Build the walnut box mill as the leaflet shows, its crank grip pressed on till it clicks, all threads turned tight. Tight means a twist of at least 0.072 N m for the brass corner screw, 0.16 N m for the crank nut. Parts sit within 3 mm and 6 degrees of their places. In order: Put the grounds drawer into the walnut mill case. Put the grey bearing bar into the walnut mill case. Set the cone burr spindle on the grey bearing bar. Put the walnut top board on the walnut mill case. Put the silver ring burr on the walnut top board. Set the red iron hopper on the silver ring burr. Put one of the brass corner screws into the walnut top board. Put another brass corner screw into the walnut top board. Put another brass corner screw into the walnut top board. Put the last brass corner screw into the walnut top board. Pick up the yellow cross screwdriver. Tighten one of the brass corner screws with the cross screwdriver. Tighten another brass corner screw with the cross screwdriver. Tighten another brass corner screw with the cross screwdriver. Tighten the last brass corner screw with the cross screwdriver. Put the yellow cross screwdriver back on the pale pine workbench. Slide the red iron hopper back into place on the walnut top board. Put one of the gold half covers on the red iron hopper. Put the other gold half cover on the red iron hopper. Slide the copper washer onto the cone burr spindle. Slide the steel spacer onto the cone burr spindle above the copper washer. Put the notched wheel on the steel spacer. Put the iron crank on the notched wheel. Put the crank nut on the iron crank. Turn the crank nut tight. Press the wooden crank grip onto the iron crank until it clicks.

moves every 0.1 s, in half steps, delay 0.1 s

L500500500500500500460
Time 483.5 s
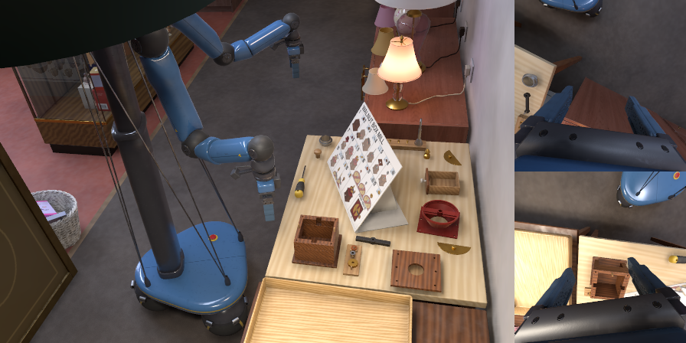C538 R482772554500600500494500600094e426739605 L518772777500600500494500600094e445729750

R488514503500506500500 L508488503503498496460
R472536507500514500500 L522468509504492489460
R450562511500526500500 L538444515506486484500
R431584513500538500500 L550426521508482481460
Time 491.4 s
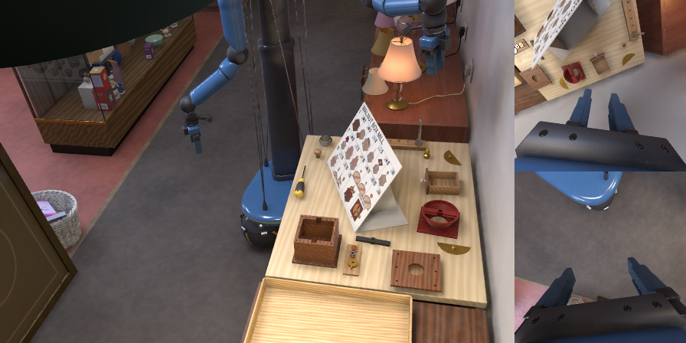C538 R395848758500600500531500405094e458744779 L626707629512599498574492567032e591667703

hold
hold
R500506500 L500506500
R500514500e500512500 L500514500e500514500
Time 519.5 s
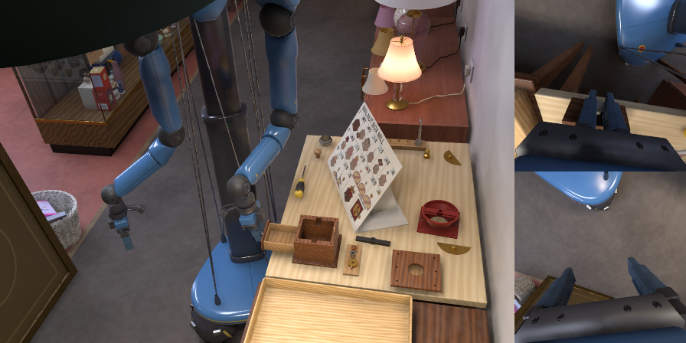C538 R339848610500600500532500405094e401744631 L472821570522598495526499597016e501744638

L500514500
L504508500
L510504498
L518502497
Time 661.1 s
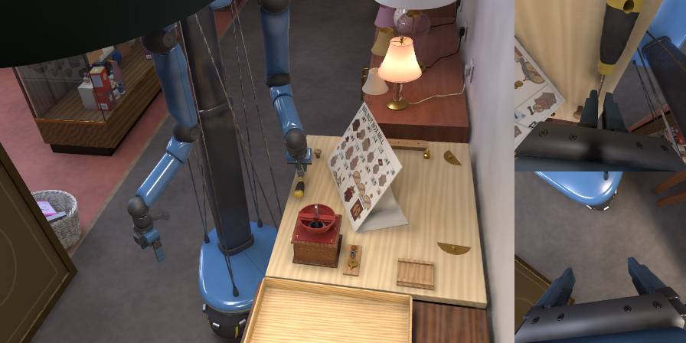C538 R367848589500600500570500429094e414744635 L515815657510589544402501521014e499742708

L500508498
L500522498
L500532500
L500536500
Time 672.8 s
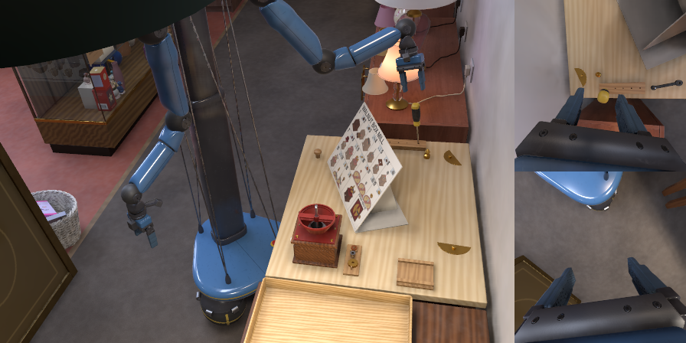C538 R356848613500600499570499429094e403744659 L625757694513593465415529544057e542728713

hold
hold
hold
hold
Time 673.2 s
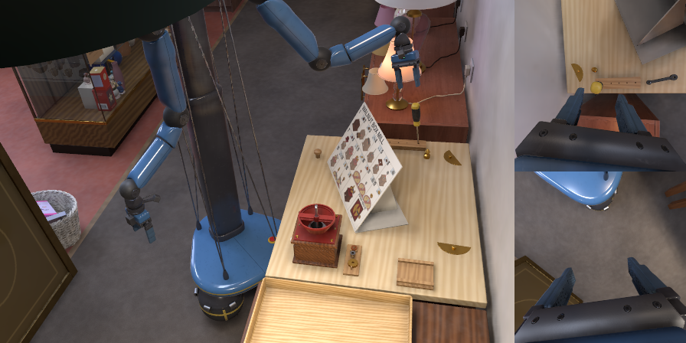C538 R356848613500600500570500429094e403744659 L626759693513593466415528545057e542728713

hold
hold
hold
hold
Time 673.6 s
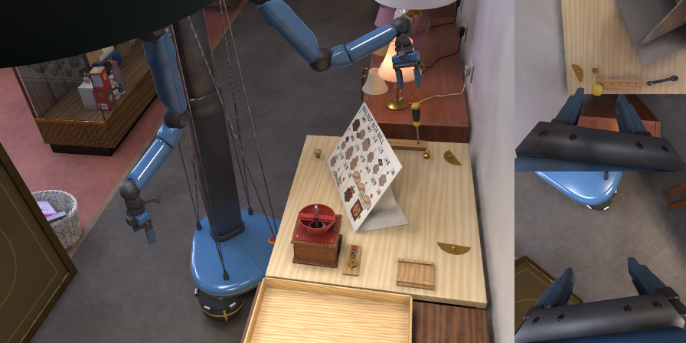C538 R355848614500600499570500429094e402744660 L625758696513593465415529544057e542728714

hold
L502504494502500500500
L506512494510504499500
L513522491518510495500
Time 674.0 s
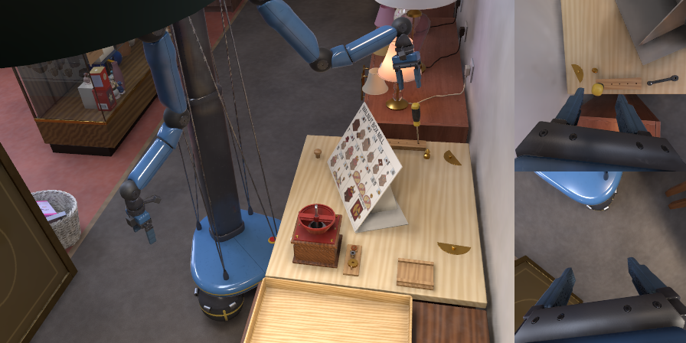C538 R356848613500600500570500429094e403744660 L626759694513593467415528545057e542727712

L517534489528516494500
L519542489534518494500
L517540491532514496500
L510534495524512497500
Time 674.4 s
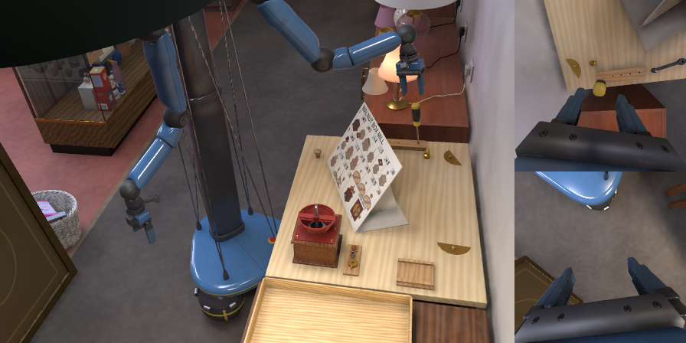C538 R355848614500600500570500429094e403744660 L629766692514598486422519560057e544726707

L506528498516508499500
L502522502508504498500
L500512502
L500504502500500500500
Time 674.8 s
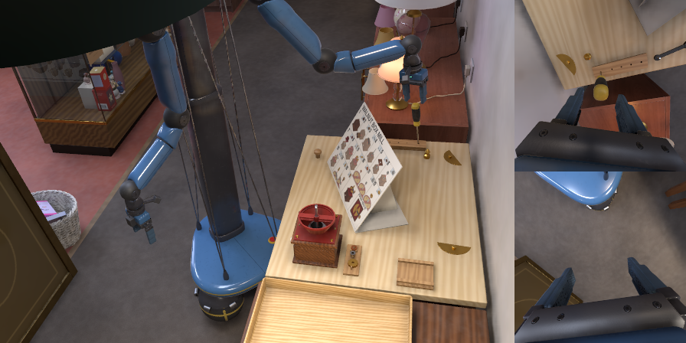C538 R356848614500600500570500429094e403744660 L631772691514599496426513566057e544726705

hold
hold
L502520498
L506540498500500502500
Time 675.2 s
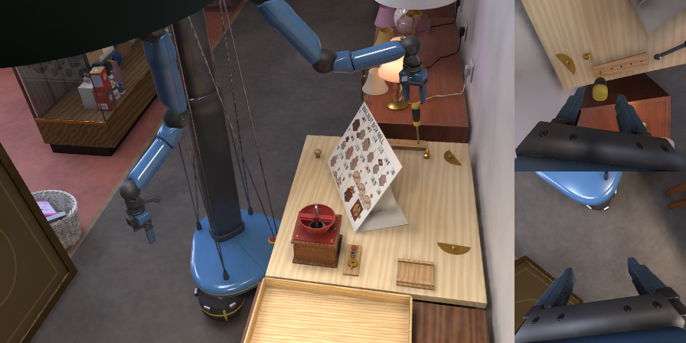C538 R355848614500600500570500429094e403744660 L631772691514599496426513566057e544726705

L508556498
L510562499
L508562498
L506554498
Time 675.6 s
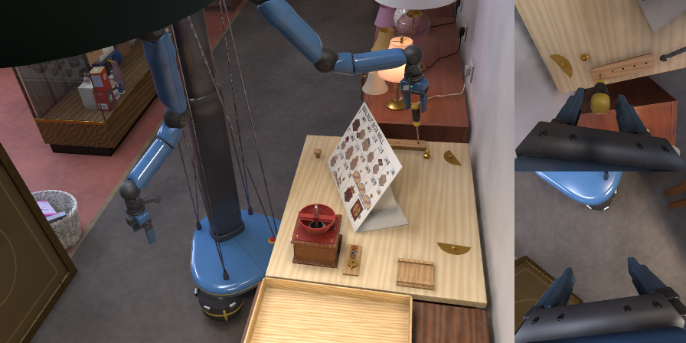C538 R355848614500600500570500429094e403744660 L633785691513599496426512566057e546724704

L504540498
L502524498
L500512500
hold
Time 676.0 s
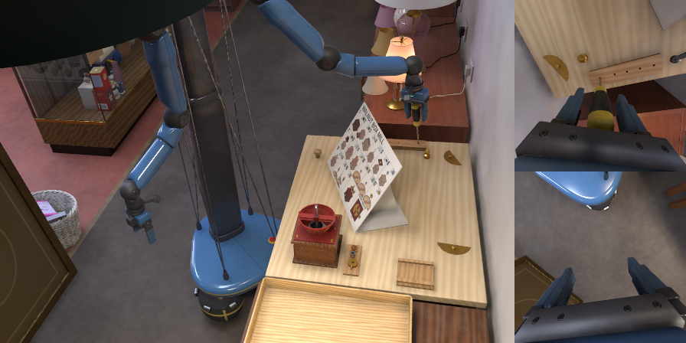C538 R356848614500600500570500429094e403744660 L634792691513599496426513566057e548723704

hold
L500502500500500500460
L500502500500500500460
L500500500500500500460
hold
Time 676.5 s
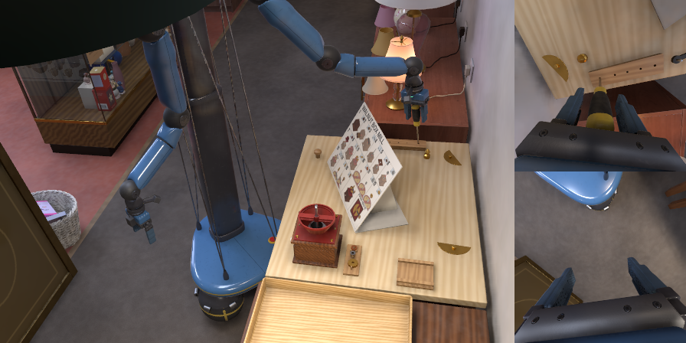C538 R355848614500600500570500429094e403744660 L634793691513599496426513566051e548723704

L500500500500500500460
L500502500500500500463
hold
hold
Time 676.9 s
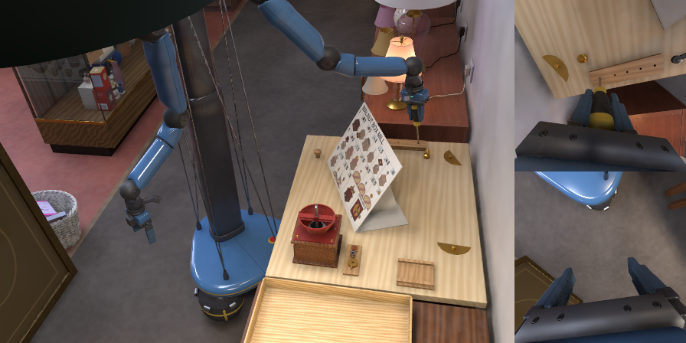C538 R355848614500600500570500429094e403744660 L634793691513599496426513566030e548723704

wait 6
L500502502
hold
hold
hold
L508500498504500506500
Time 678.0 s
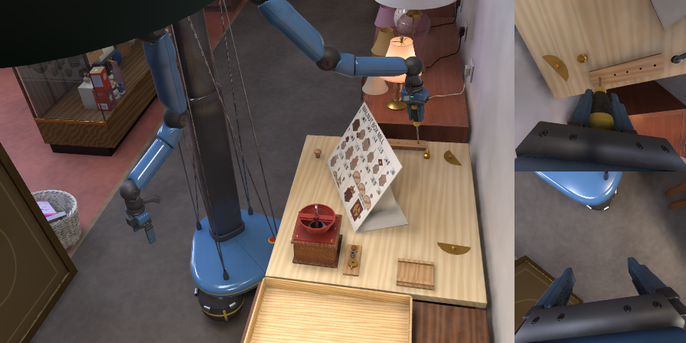C538 R355848614500600500570500429094e403744660 L634793691513599495426513566030e548723704

L514496497505500512500
L512488497503500512500
L508478498
L504472500500500502500
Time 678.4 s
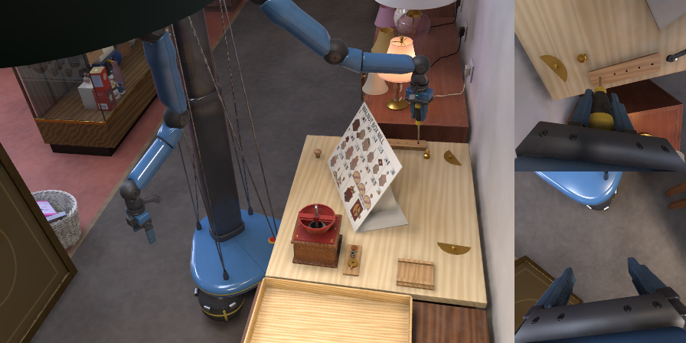C538 R356848614500600500570500429094e403744660 L636790690506600498425506566030e555716703

L500466500500500498500
L502450498499500488500
L502434496497500478500
L500414492496500472500
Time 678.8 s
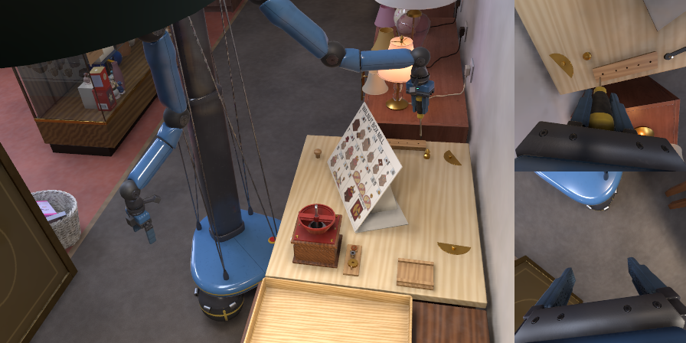C538 R355848614500600500570500429094e403744660 L637779690514599497426513566030e549721703

L495400488494498468500
L485396479494498470500
L478398471494500472500
L468404462491502473500
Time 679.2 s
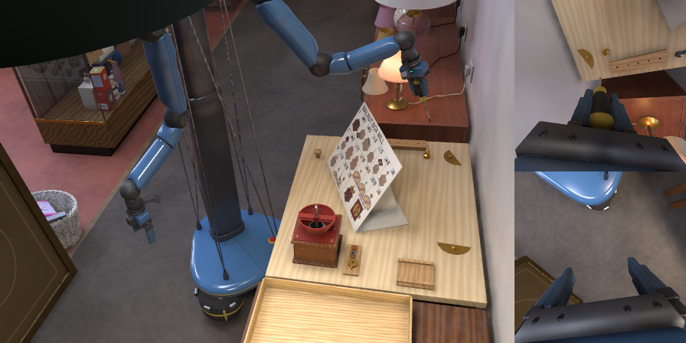C538 R355848614500600500570500429094e403744660 L634756686537593493431533564030e538730703

L460412454489502473500
L451422443489500475500
L443434439487500479500
L438446433485504481500
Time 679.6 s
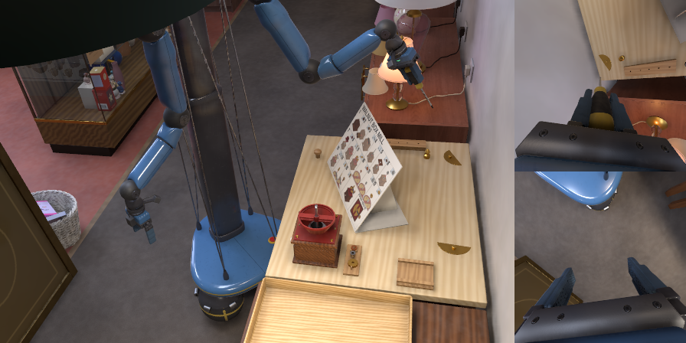C538 R356848614500600500570500429094e403744660 L623739674553583485439550561030e528735701

L432454428483504485500
L428464426483504489500
L426474424480506491500
L424484422480506495500
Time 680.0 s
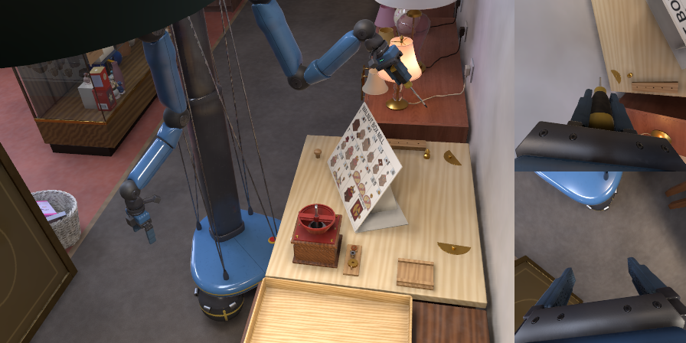C538 R355848614500600500570500429094e403744660 L607730658560575472446564555030e517739700

L422492422482506499500
L420498422482506503500
L420502424484506507500
L420506424485508511500
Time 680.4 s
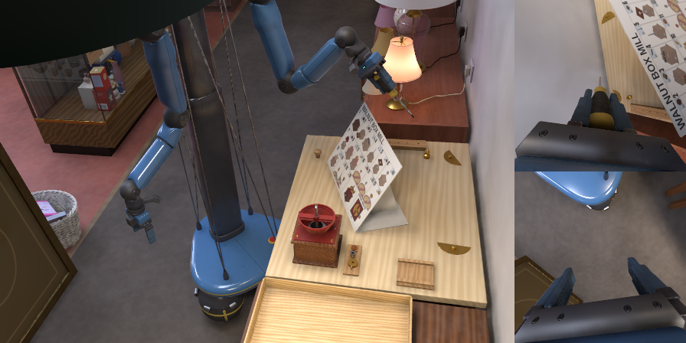C538 R355848614500600500570500429094e403744660 L590729641558571461447570549030e508741699

L418512423487508513500
L418518423489508517500
L418520425493508520500
L418522427497508522500
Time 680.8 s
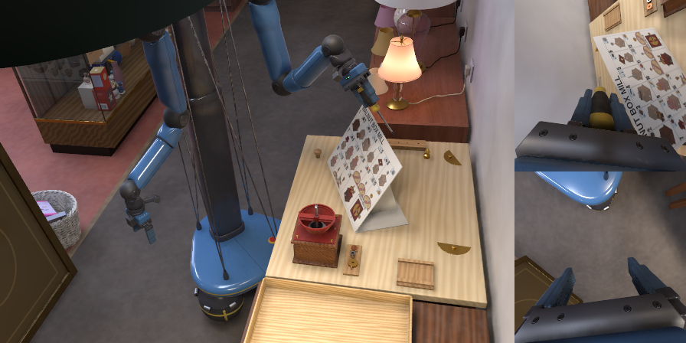C538 R355848614500600500570500429094e403744660 L571732624547574452441567546030e504742697

L416526427501506522500
L418528427503506524500
L418530429507506524500
L418534431511504525500
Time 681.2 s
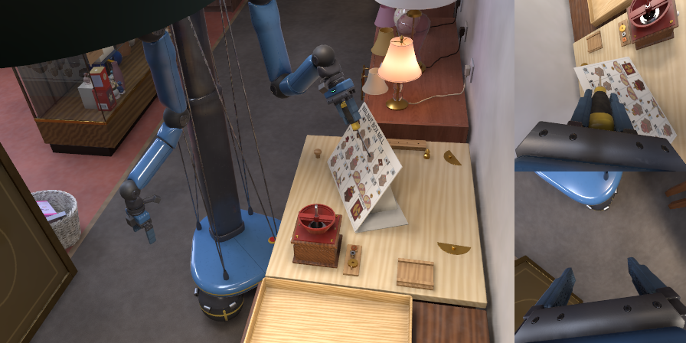C538 R355848614500600500570500429094e403744660 L553738608531583452433554551030e503740689

L419536434515502523500
L421536436517504521500
L421536438519504521500
L421538438523502519500
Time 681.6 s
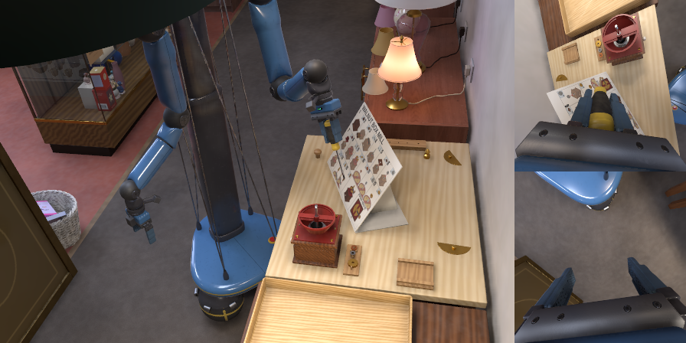C538 R355848614500600500570500429094e403744660 L535746594515592464426535558030e503736678

L421540438525500517500
L423544440527500515500
L425544444529500514500
L433542448530500510500
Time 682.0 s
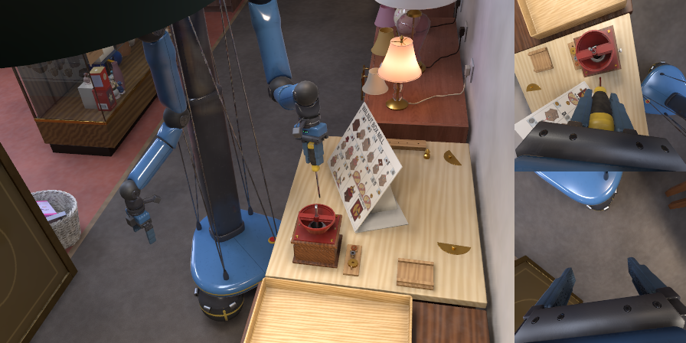C538 R355848614500600500570500429094e403744660 L518756580504599485423513563030e501728662

L446540459526500507500
L467534476518500505500
L486526493510500503500
L496514500
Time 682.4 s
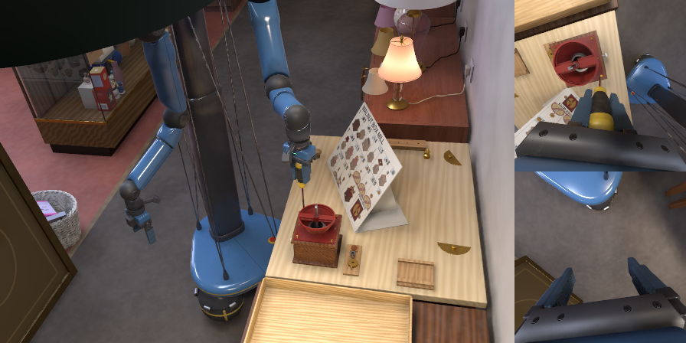C538 R355848613500600500570500429094e403744660 L510763574500600500423500564030e499721652

hold
hold
hold
L500506500
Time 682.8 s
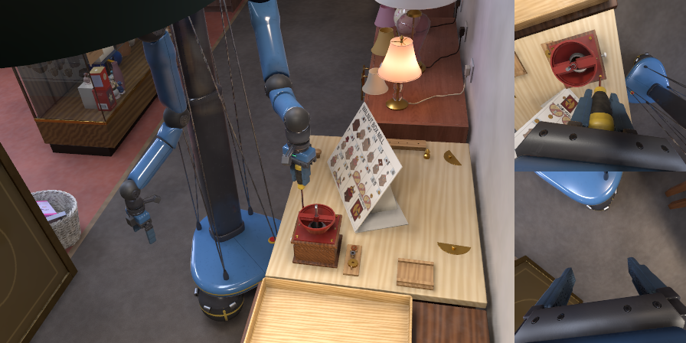C538 R356848614500600500570500429094e403744660 L510764574500600500423500564030e499721652

L500512500
L502514502
L502514502500506500500
L502510500500536500500
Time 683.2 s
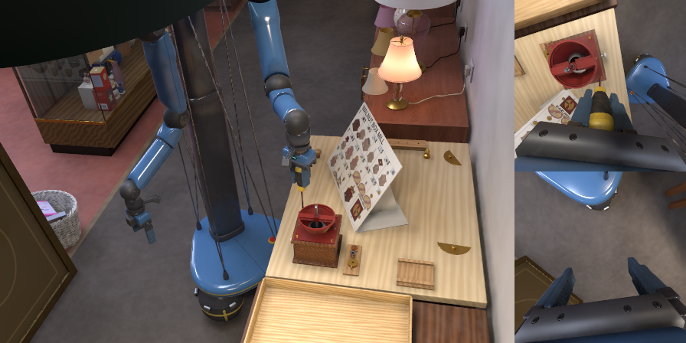C538 R355848614500600500570500429094e403744660 L510766574500600500424500565030e499721652

L500508500500572498500
L500508500500598498500
L502508500500612498500
L502508500500618500500
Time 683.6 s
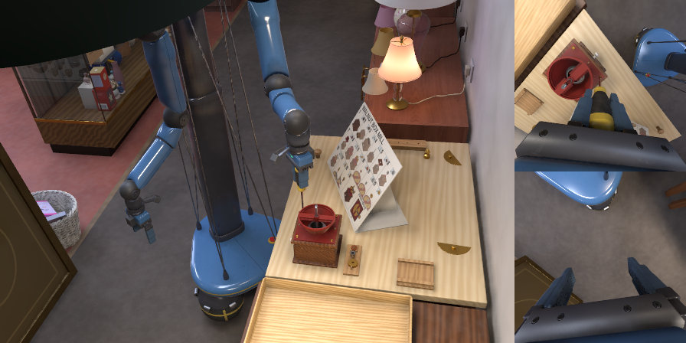C538 R355848614500600500570500429094e402744660 L510766574500600500482500598030e499721652

L502508500500620500500
L502508500500620498500
L502508500500620498500
L502508498500618498500
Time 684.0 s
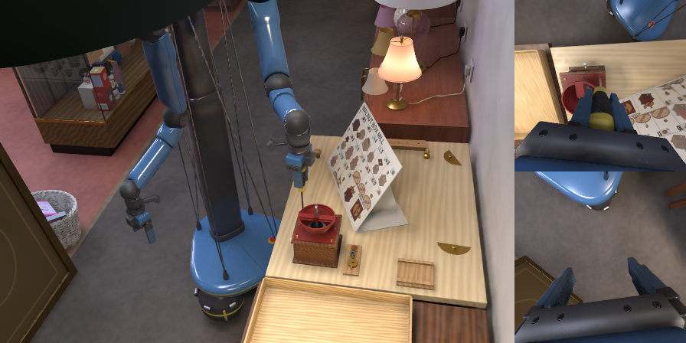C538 R355848614500600500570500429094e402744660 L510766574500600500566500575030e499721652

L502508498500618498500
L502508498498618500500
L502508498498618500500
L502508498498620500500
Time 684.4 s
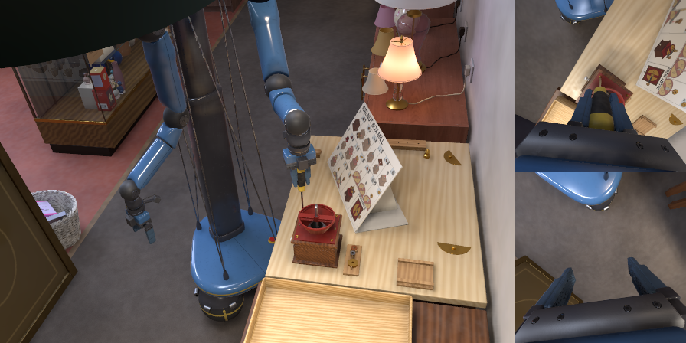C538 R355848614500600500570500429094e403744660 L510766574500600501600500496030e499721652

L500508498498620500500
L500508498498618500500
L500508498498618500500
L500508498498620500500
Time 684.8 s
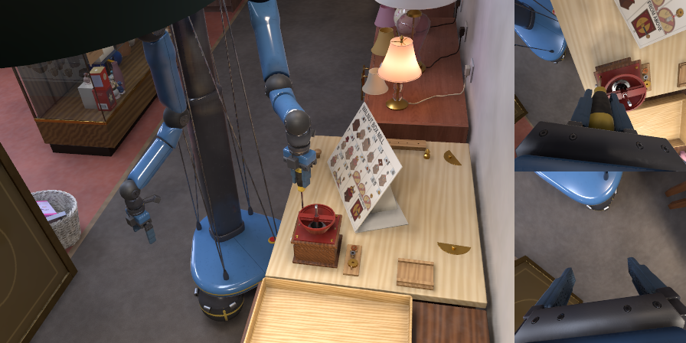C538 R355848614500600500570500429094e403744660 L510766574500600501559501419030e499721652

L500508500498620500500
L500508500498618500500
L500508498500616500500
L500508498500606500500
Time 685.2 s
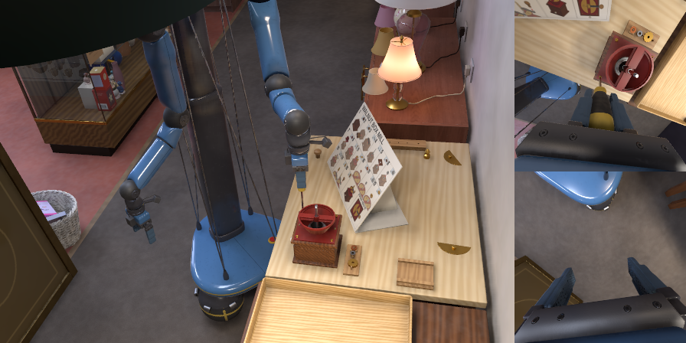C538 R355848614500600500570500429094e403744660 L510766574500600500474501403030e499721652

L500506500500590500500
L500502500498554500500
L500496500500514500500
L500494500500466500500
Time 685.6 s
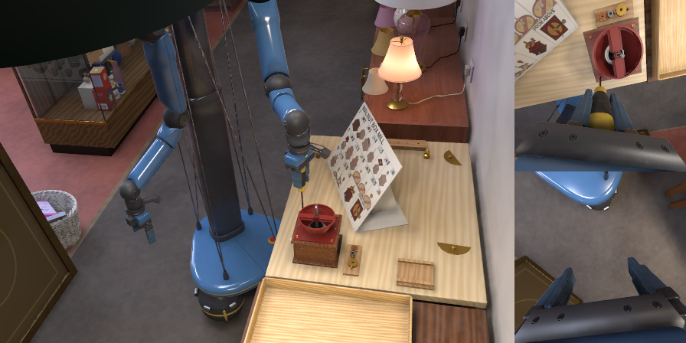C538 R355848614500600500570500429094e403744660 L510766574500600500438500422030e499721652

L500496500500428500500
L498500502500404500500
L500500502500388500500
L500500500500384500500
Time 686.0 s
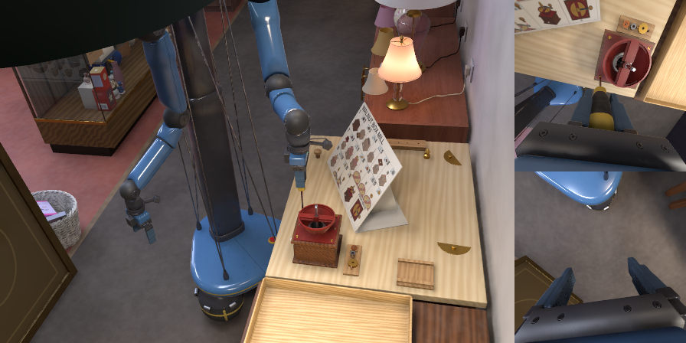C538 R355848614500600500570500429094e403744660 L510765574500600500501500400030e499721652

L500500500500384500500
L500500500500382500500
L500500500500382500500
L500500500500382500500
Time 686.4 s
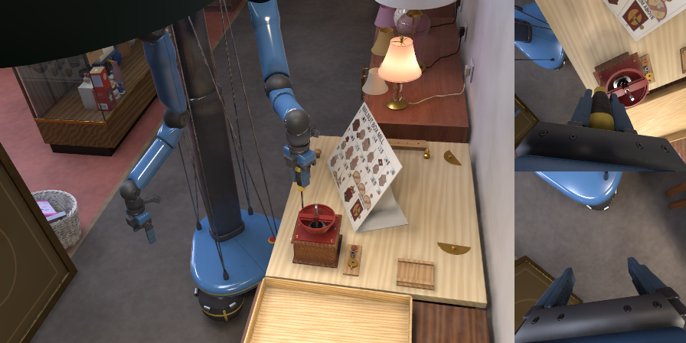C538 R355848614500600500570500429094e403744660 L510765574500600500579500438030e499721652

L500500500500382500500
L500502502500382500500
L500502502500382500500
L500500500500384500500
